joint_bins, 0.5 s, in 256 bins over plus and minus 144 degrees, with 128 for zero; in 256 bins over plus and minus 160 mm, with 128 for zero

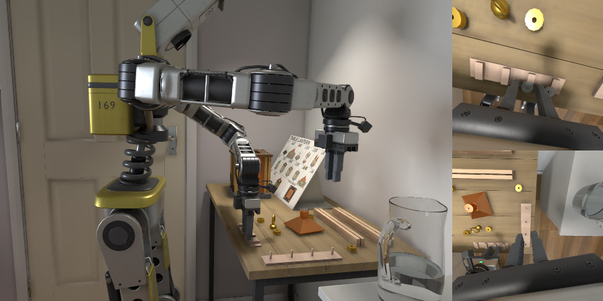R joints 86 26 -87 74 -94 90 25, 535 -138 1015, 0 0 -100, 38 -92 0, 16. L joints 56 15 -97 95 -124 79 95, 327 1 804, 0 0 -100, 15 -99 0, 33. Torso joints 489. Base. Camera 219 -959 1199, 4 99 -14, 100 -4 2

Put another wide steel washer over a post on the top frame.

128 128 128 128 128 128 128 36 128 128 128 129 127 128 128 35 128 128 128 128
